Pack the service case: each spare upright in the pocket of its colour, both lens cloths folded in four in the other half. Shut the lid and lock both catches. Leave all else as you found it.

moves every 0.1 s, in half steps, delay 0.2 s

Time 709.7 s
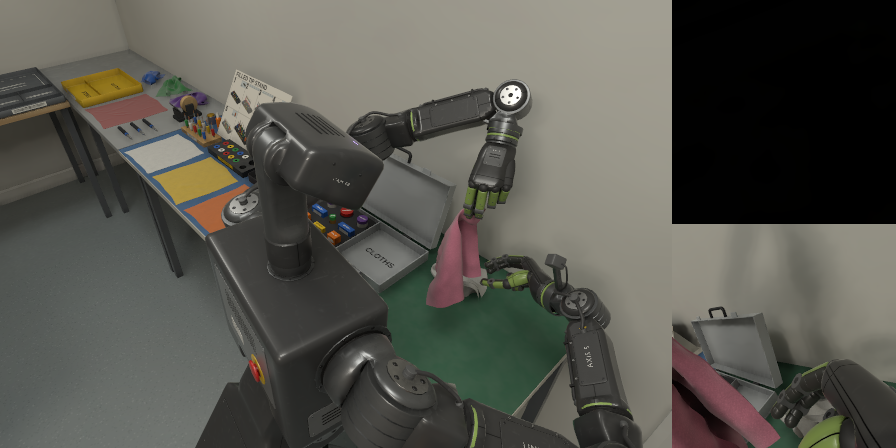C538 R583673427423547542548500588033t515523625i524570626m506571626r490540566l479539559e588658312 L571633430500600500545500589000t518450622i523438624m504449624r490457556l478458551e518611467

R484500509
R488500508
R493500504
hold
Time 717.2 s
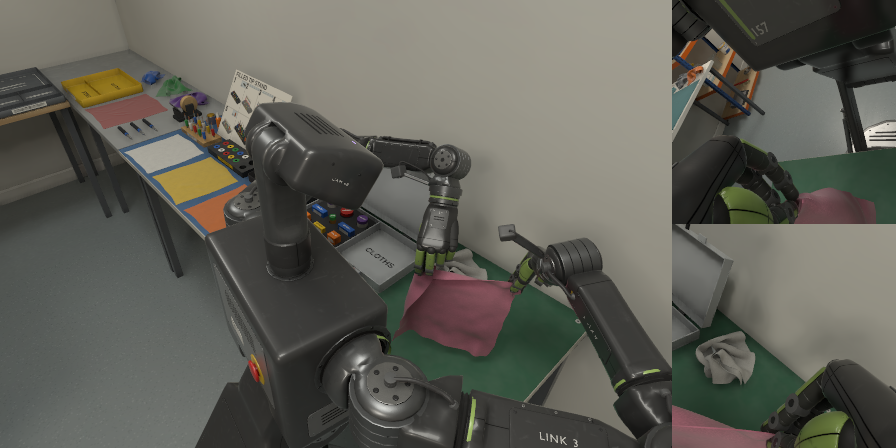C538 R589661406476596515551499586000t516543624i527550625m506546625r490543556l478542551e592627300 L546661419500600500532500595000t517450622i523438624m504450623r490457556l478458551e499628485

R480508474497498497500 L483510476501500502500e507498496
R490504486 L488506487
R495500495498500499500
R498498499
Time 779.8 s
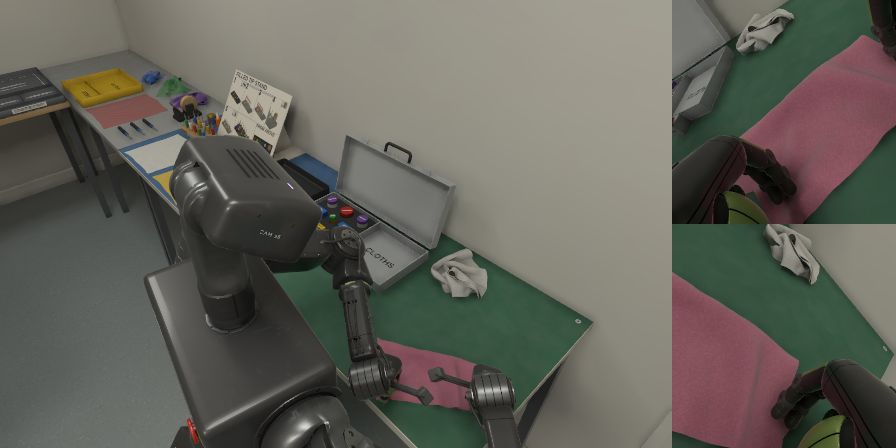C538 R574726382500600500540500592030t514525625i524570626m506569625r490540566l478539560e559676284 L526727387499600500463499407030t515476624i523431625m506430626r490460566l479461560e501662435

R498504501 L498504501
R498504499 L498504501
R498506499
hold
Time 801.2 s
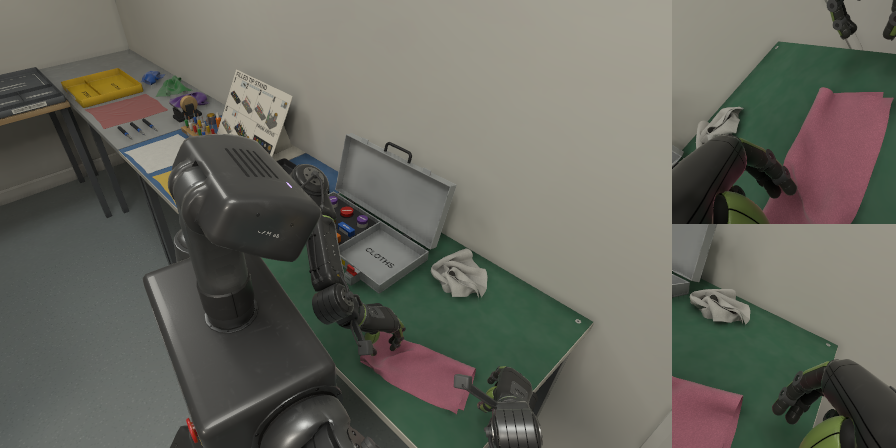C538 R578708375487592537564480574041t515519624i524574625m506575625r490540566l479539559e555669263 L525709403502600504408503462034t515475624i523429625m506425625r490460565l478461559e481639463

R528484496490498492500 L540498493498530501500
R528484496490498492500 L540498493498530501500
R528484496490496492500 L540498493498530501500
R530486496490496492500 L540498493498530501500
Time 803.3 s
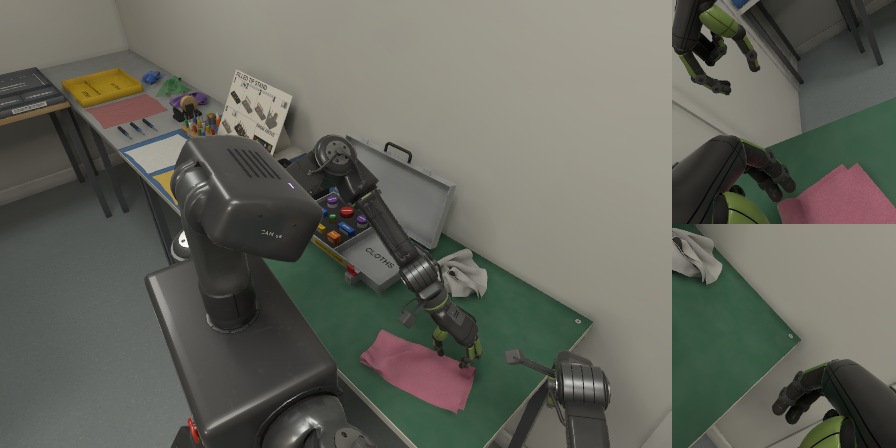C538 R605697371504600508555491583041t515519624i524574625m506575625r490540566l479539559e567658274 L562709397500600500413500549036t515479624i523427626m506428625r490460566l479461560e497614451

L496500499
hold
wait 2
L499504496
L504512493e504524501
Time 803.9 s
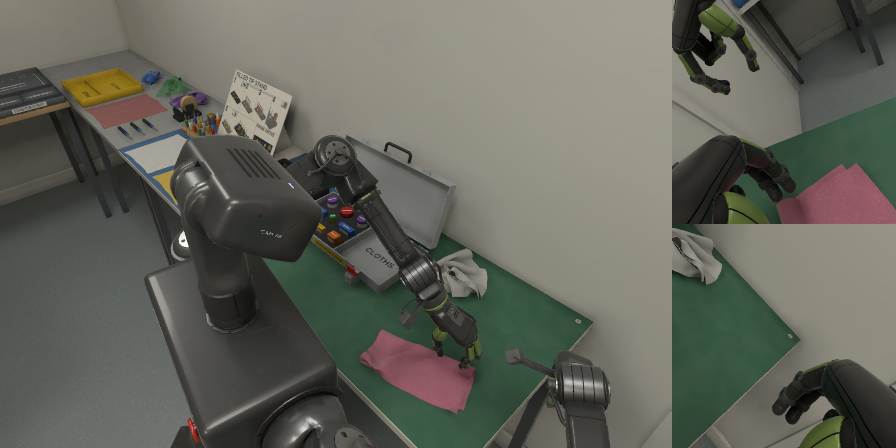C538 R605697371504600508555491583041t515519624i524574625m506575625r490540566l479539559e567658274 L562709397500600500413500549036t515479624i523427626m506428625r490460566l479461560e497615451

L509520487e506536500
L510526485e512536492
L512530482e519534484
L512532482e517532485
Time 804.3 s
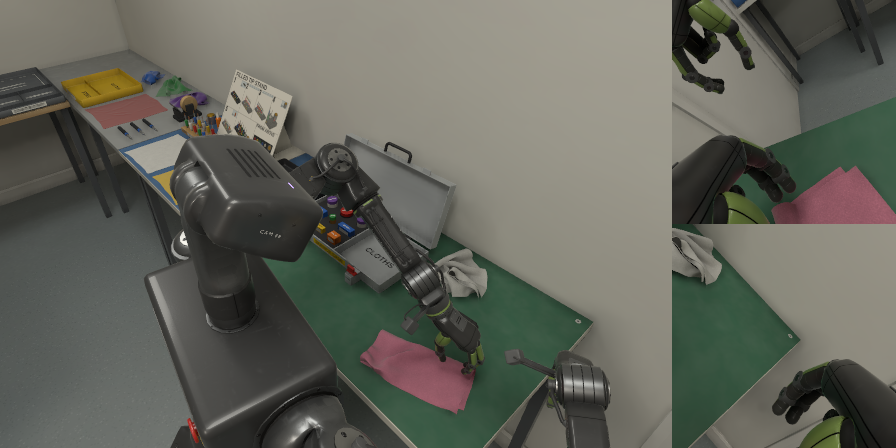C538 R605697371504600508555491583041t515519624i524574625m506575625r490540566l479539559e567658274 L564713395500600500413500549036t515479624i523427626m506428625r490460566l479461560e498619451

L511532487
L509534489
L504530493499502498500
L499526496e498534501
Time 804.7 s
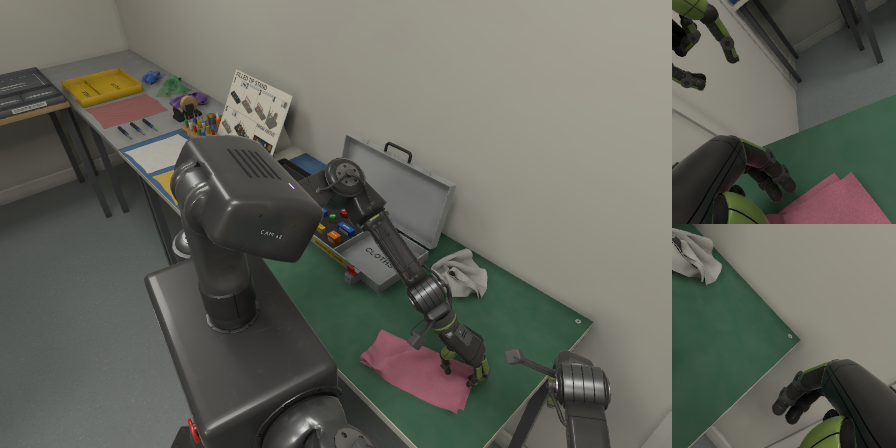C538 R605697371504600508555491583041t515519624i524574625m506575625r490540566l479539559e567658274 L567720391499600500413499549036t515479624i523427626m506428625r490460566l479461560e501626448

L498520501e495536504
L496516501e496526501
Le498512501
hold
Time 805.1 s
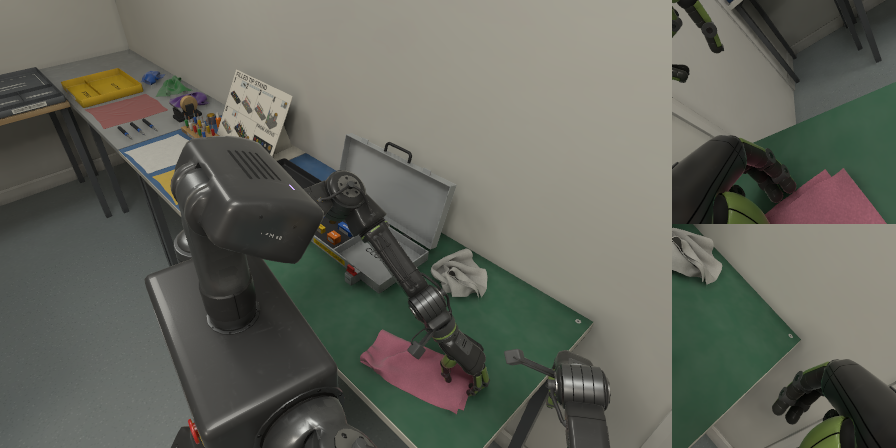C538 R605697371504600508555491583041t515519624i524574625m506575625r490540566l479539559e567658274 L567726390500600500413500550036t515479624i523427626m506428625r490460566l479461560e501634447

hold
hold
hold
hold
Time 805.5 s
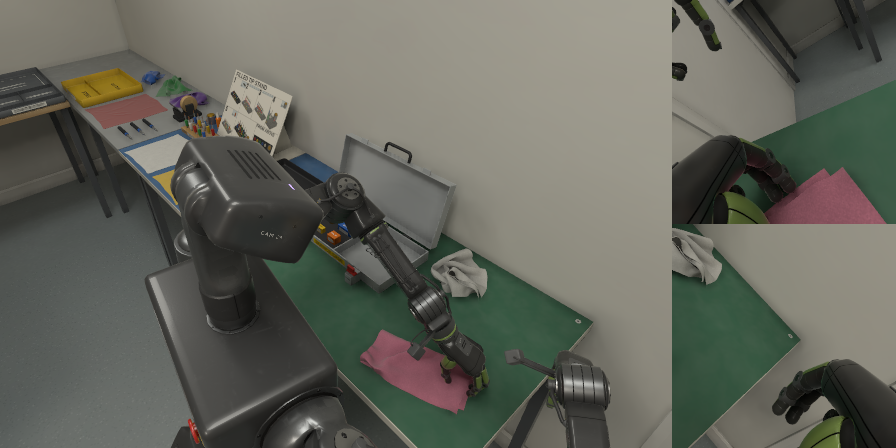C538 R605697371504600508555491583041t515519624i524574625m506575625r490540566l479539559e567658274 L567726390500600500413500550036t515479624i523427626m506428625r490460566l479461560e501635448

L498500501
L498502501
L496504501
L496506501
L496506501
L498504499
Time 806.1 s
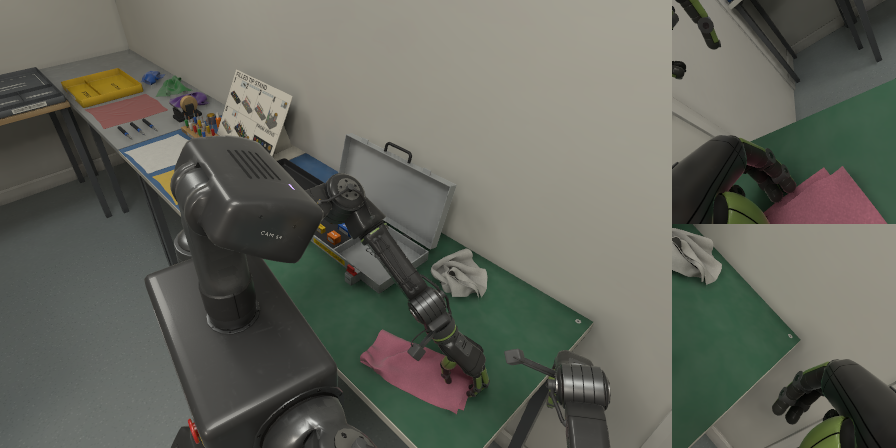C538 R605697371504600508555491583041t515519624i524574625m506575625r490540566l479539559e567658274 L568727391500600500413500550036t515479624i523427626m506428625r490460566l479461560e501636448

L498506499
hold
L496504501
hold
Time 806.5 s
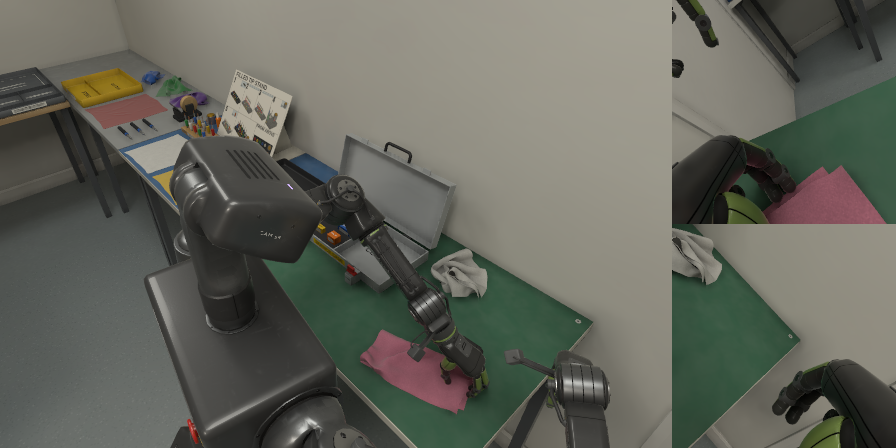C538 R605697371505600508555491583041t515519624i524574625m506575625r490540566l479539559e567658274 L568728390500600500413500550037t515479624i523427626m506428625r490460566l479461560e501636447

hold
Lt500499501
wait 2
Lt501499500
Lt501493500i500506500m500505500
hold
L496504501t500497500i500507500m500505500
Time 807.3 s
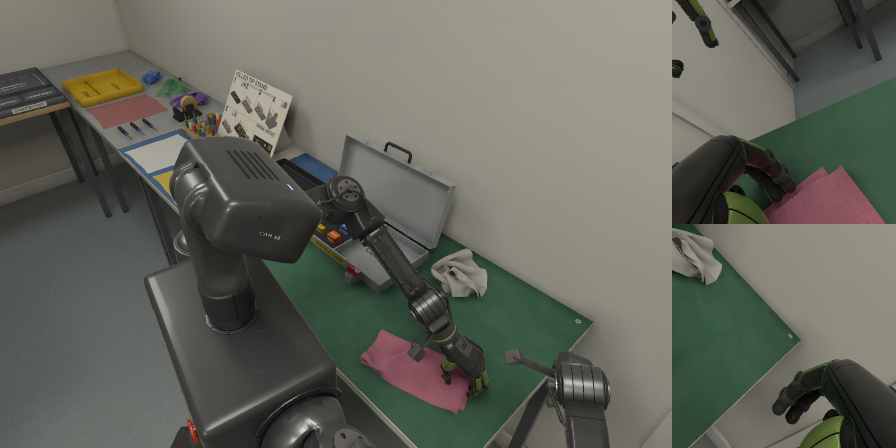C538 R605697371504600508555491583041t515519624i524574625m506575625r490540566l479539559e567658274 L568728390500600500413500550036t515479625i523428626m506428625r490460566l479461560e501636447

Lt500499499i500507499m500505500
L498502501i500507499m500505500
Li500506500m500505500
Li500504500m500505500
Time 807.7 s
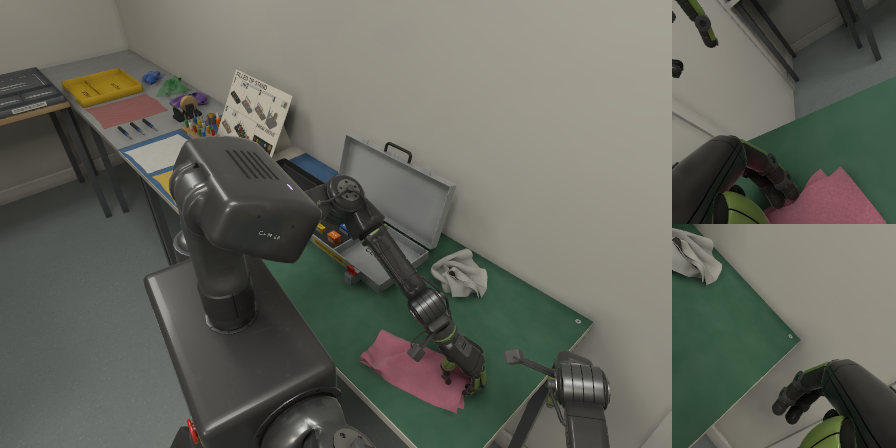C538 R605697371504600508555491583041t515519624i524574625m506575625r490540566l479539559e567658274 L567728390500600500413500550027t515478625i523437625m506435625r490460566l479461560e501636447

L496502501i500505500m500505500
L496504501i500506500m500505500
Li500506500m500505500
Li500506499m500505500
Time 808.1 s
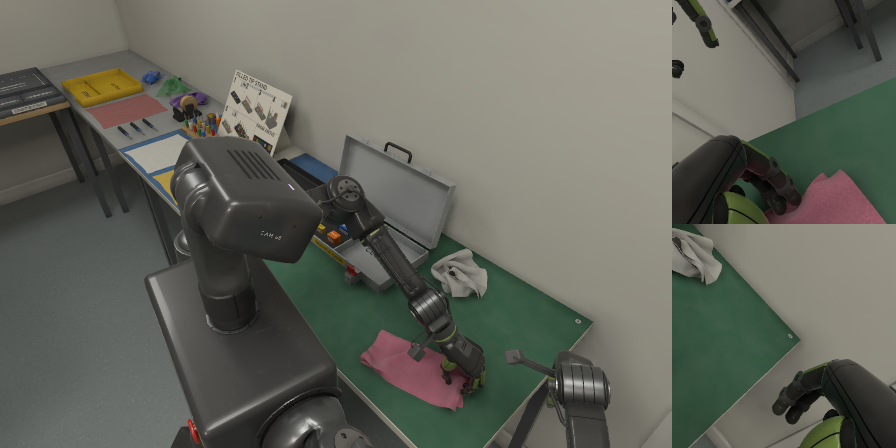C538 R605697371504600508555491583041t515519624i524574625m506575625r490540566l479539559e567658274 L568728390500600500413500550022t515478624i524441626m506441625r490460566l479461560e501636447

Li500502499m500505500
Lm500505500
Lm500506499
Lt500496500i499502499m500502499
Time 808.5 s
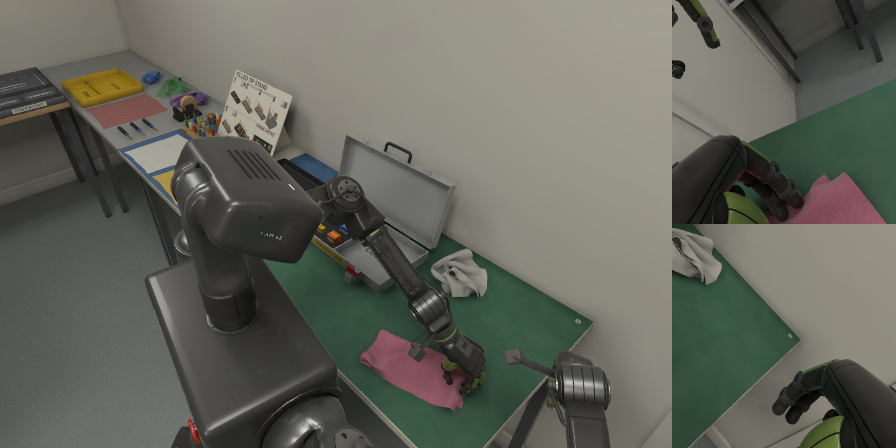C538 R605697371504600508555491583041t515519624i524574625m506575625r490540566l479539559e567658274 L568728390501600499413501550017t515478624i524444626m506447626r490460566l479461560e501636447

Lt501485497i498507497m500506496r500500499l500500498
Lt503474492i497512495m499511493r500500497
Lt504467488i497514494m498514492l501500497
Lt503477491i498510496r500500497
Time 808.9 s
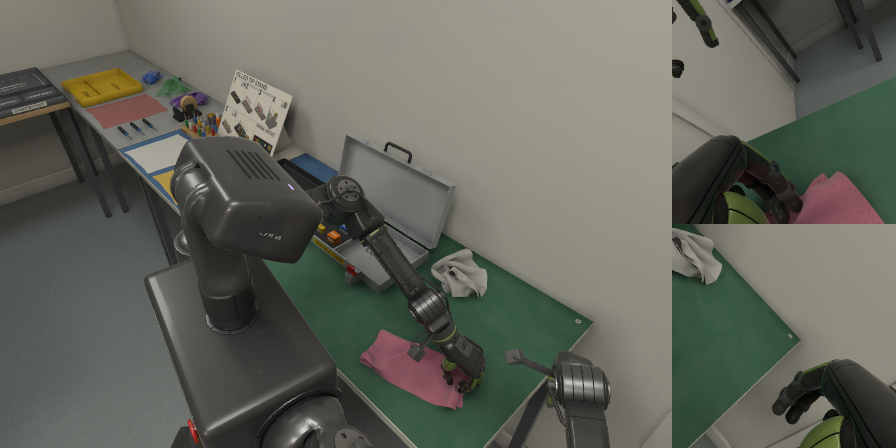C538 R605697371504600508555491583041t515519624i524574625m506575625r490540566l479539559e567658274 L567728391500600500413500550005t515471623i523450624m506452623r490460565l479461559e501636447

L498502501t503477491i498510496m498511495r500500497l501499497
Lt503476490i497511496m498512494r500500497
Lt503474490i496511496m497513494r500500497l500500498
Li496511495m498513493r500499497l500500498
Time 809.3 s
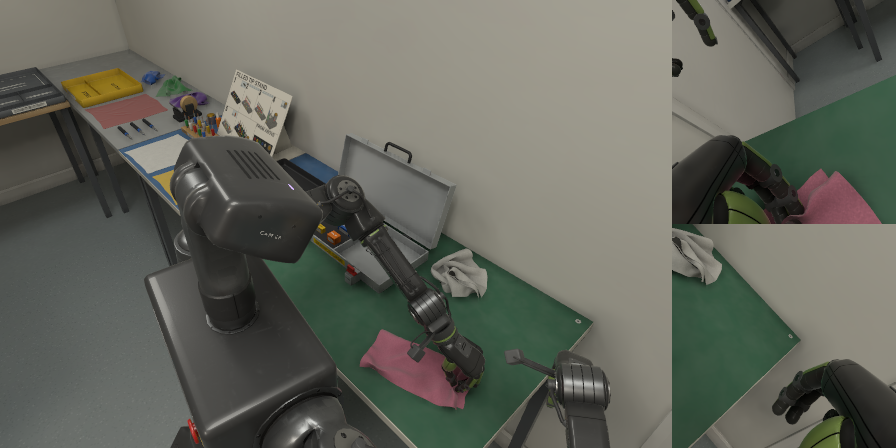C538 R605697371504600508555491583041t515519624i524574625m506575625r490540566l479539559e567658274 L568728390500600500413500550000t515466622i523454623m507454623r490460561l479460555e501637447

L496504501t503472489i495511495l500500498
Lr500499498l500499498
Lt503471488i495512494r500499498
Ll500499499
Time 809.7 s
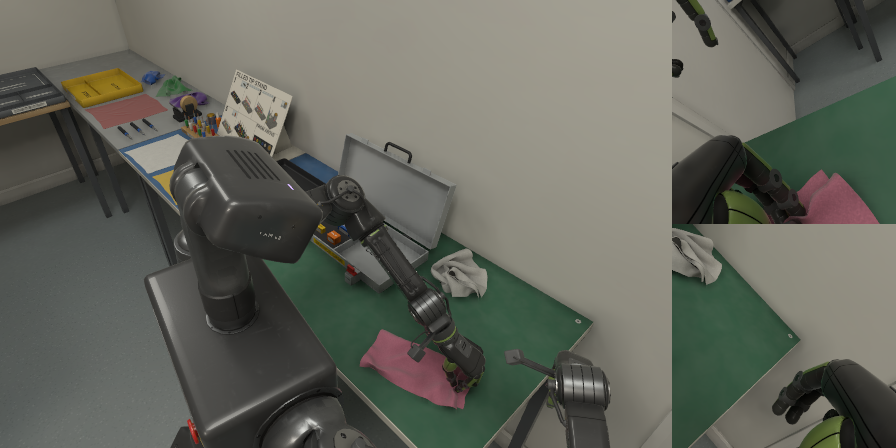C538 R605697371504600508555491583041t515519624i524574625m506575625r490540566l479539559e567658274 L568728390500600500413500550000t515466623i524455624m506455624r490459558l479460553e501637447

L494504502r499499499l500499499
Lr499499499
L496502501t503471487r500499499
Lr500499499
L496504501
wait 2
L498500501t503474490i496509496m499509494r500500501
Lt501491497i501492502m500493500r500501504l501502502
L500498500t500511501i502475503m501479502r500502508l500501504
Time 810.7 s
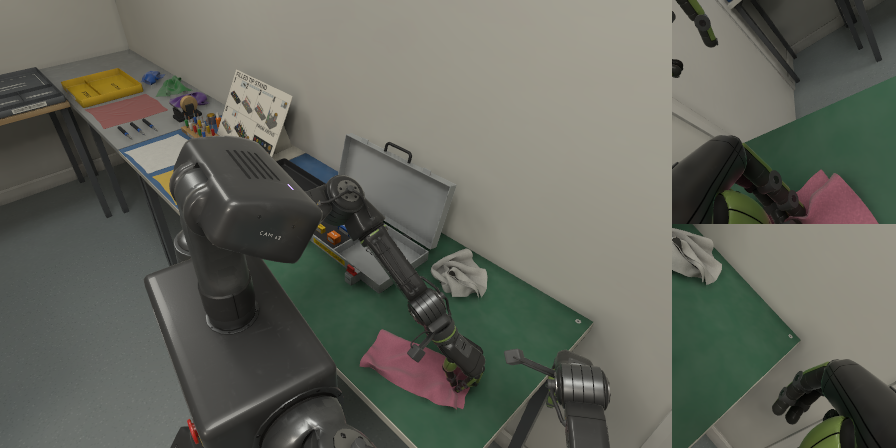C538 R605697371504600508555491583041t515519624i524574625m506575625r490540566l479539559e567658274 L568728390500600500413500550000t515466623i524455624m506455624r490457556l478458551e501637447

L501496498t500518501i502471501m501470501r500501506l500501505
L501494498t500520501i501470498m500476500l500501503
L503492497t500510500i499477497r500500502l500500502
Li499491499m500497500r500500502l500500502
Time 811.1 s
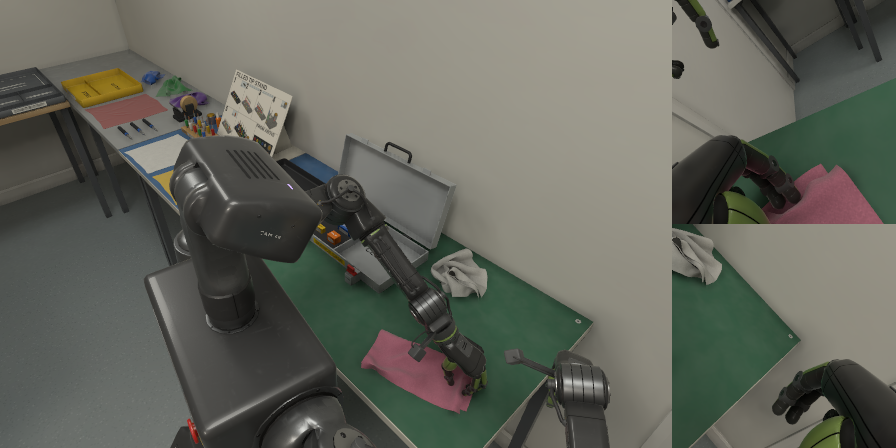C538 R605697371504600508555491583041t515519624i524574625m506575625r490540566l479539559e567658274 L568727390500600500413500550031t515477624i524432626m507430626r490459563l478460556e501636447

L499494498i500501501
Li501505501r500501501l501500502
Li500504501r500501501
hold
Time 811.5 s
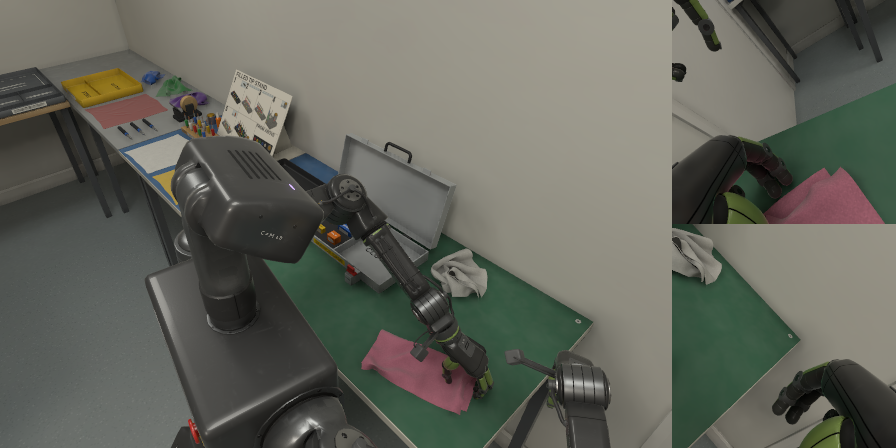C538 R605697371504600508555491583041t515519624i524574625m506575625r490540566l479539559e567658274 L569727390500600500413500550047t515483624i524420625m506423625r490459565l478460558e502635447

Ll500501501
Li500501500
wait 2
L496494501t500512500i500488500m500488500
L496490501
L498484501
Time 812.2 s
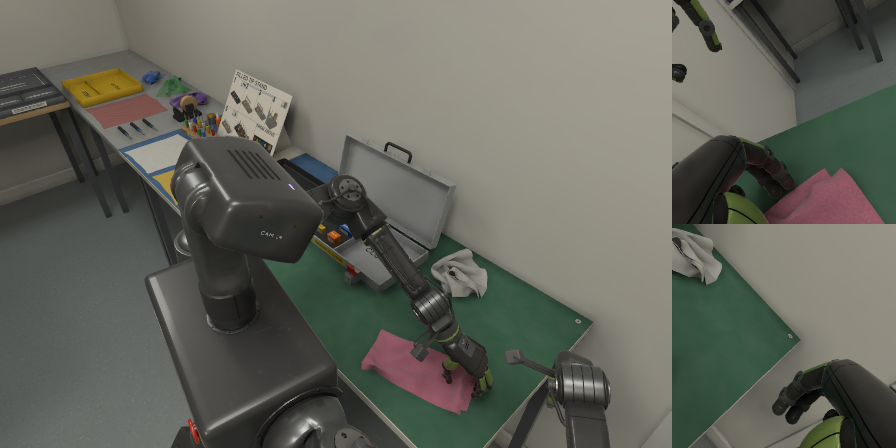C538 R605697371504600508555491583041t515519624i524574625m506575625r490540566l479539559e567658274 L569727390500600500413500550045t515484624i523423625m506423625r490460566l478461560e502635447

L498480499i500497500m500497500
L499476498
L499478498
L498484499
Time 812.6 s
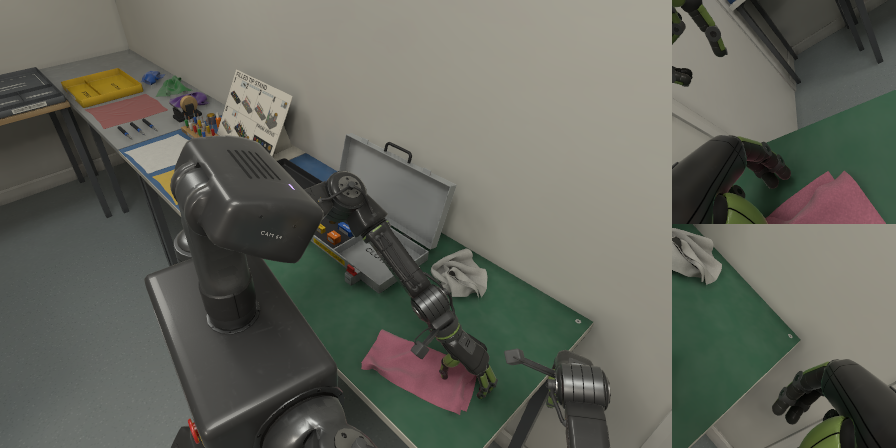C538 R605697371504600508555491583041t515519624i524574625m506575625r490540566l479539559e567658274 L569724390500600500413500550069t515495624i524411625m506411625r490460566l478461560e502633447

L498488499
hold
hold
hold
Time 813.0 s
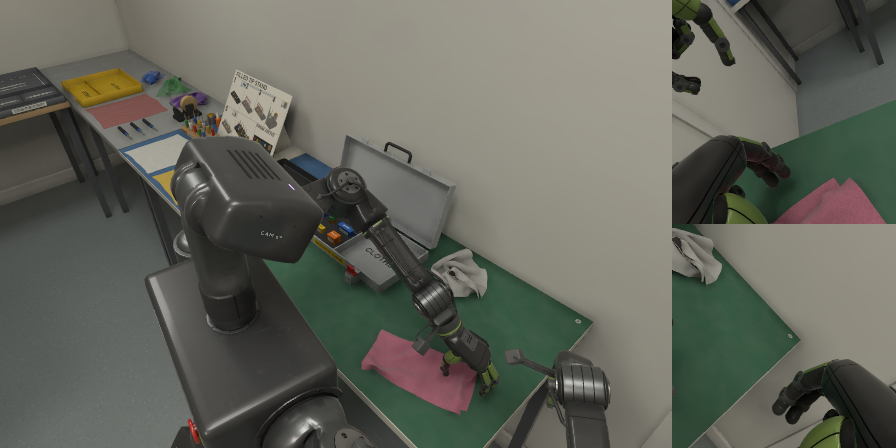C538 R605697371504600508555491583041t515519624i524574625m506575625r490540566l479539559e567658274 L569721389500600500413500550070t515496624i524411626m506411625r490460566l478461560e502631447

L488498508t500503500i500498500m500497500
L475496515
L465496524i500498500
L458496528
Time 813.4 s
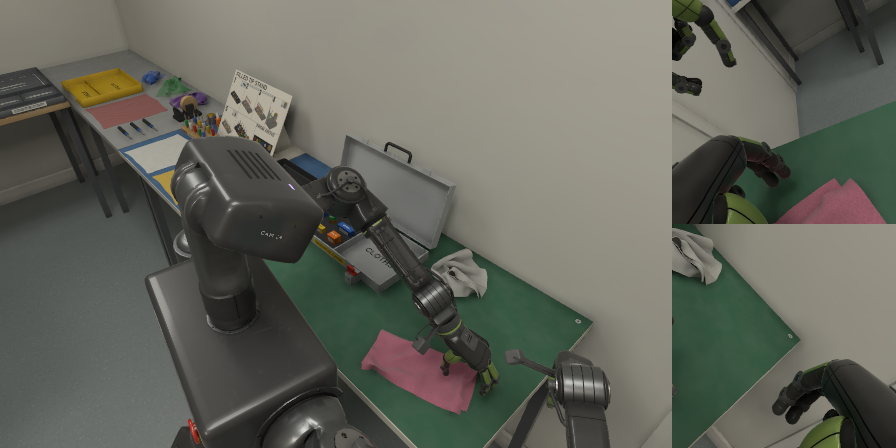C538 R605697371504600508555491583041t515519624i524574625m506575625r490540566l479539559e567658274 L569720390500600500413500550071t515496624i524410626m506410625r490460566l478461560e501631448

L455496531
L453496534e463490533
L451498534e463490531
L453498532
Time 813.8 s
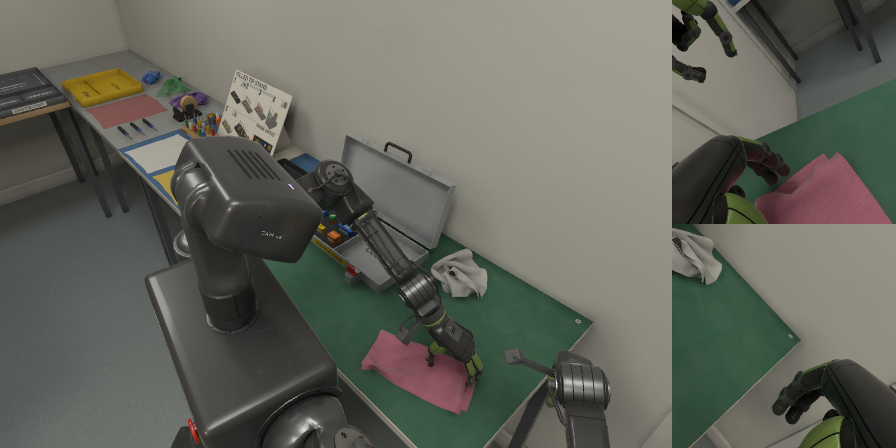C538 R605697371504600508555491583041t515519624i524574625m506575625r490540566l479539559e567658274 L561720396500600500413500550075t515498624i524408626m506408625r490460566l478461560e494631455

L457502531500498500500
L460510528
L468520519
L480528512
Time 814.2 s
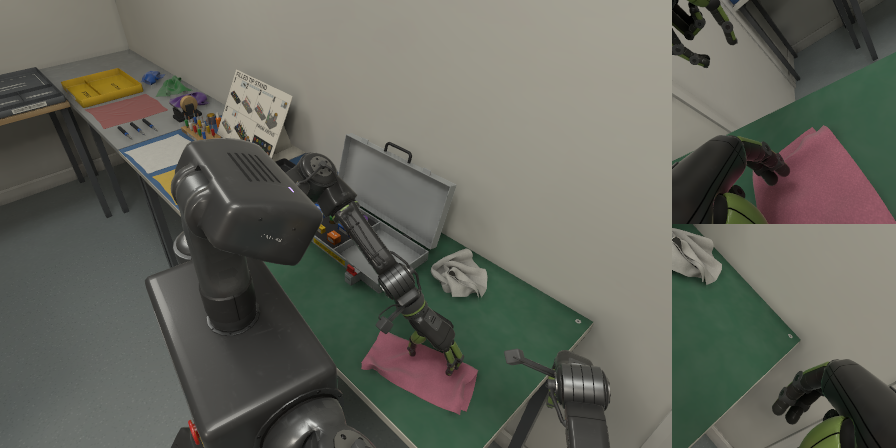C538 R605697371504600508555491583041t515519624i524574625m506575625r490540566l479539559e567658274 L552720403501600500413501549075t515498624i524408626m506408625r490460566l478461560e485630462

L488526508
L491518505
L494508502
L498502499
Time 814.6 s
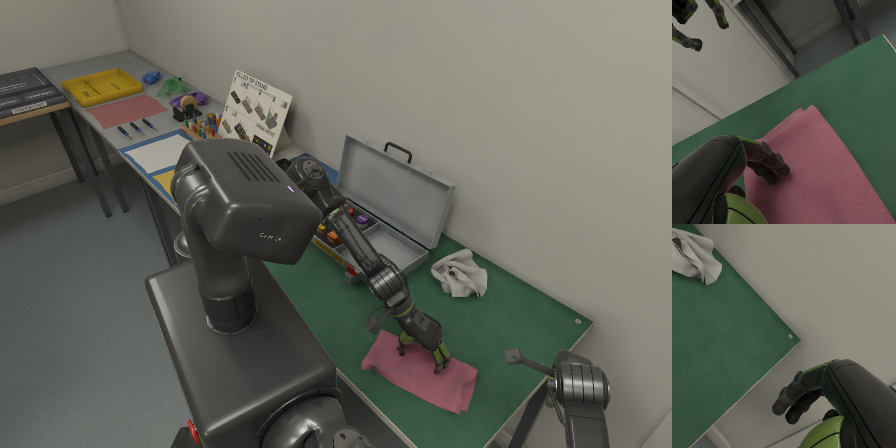C538 R605697371504600508555491583041t515519624i524574625m506575625r490540566l479539559e567658274 L547725406500600500413500549075t515498624i524408626m506408625r490460566l478461560e481635464

hold
hold
hold
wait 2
L500496500
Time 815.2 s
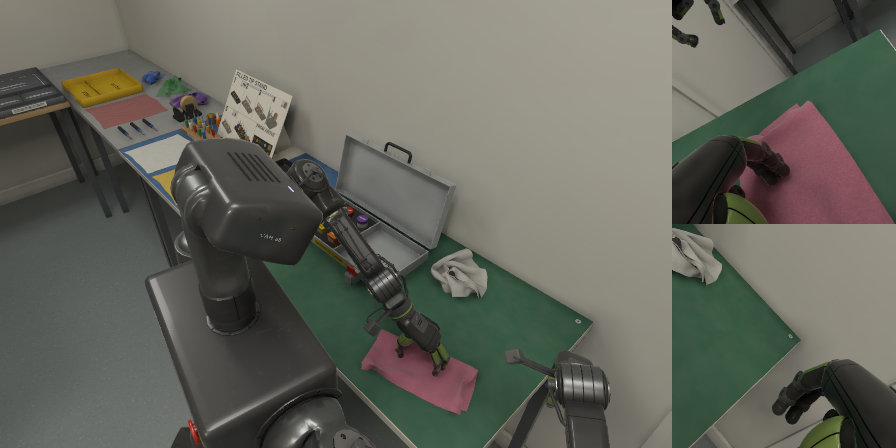C538 R605697371504600508555491583041t515519624i524574625m506575625r490540566l479539559e567658274 L547726406500600500413500549075t515498624i524408626m506408625r490460566l478461560e480636464

hold
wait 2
L498502499
L498504499
L498506501
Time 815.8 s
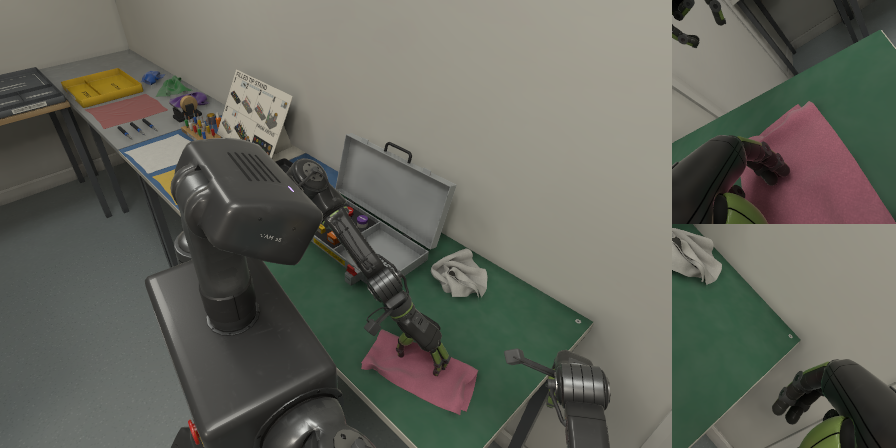C538 R605697371504600508555491583041t515519624i524574625m506575625r490540566l479539559e567658274 L547726406500600500413500549075t515498624i524408626m506408625r490460566l478461560e481636464

L498506501
L498508501
L496508501
L496508501
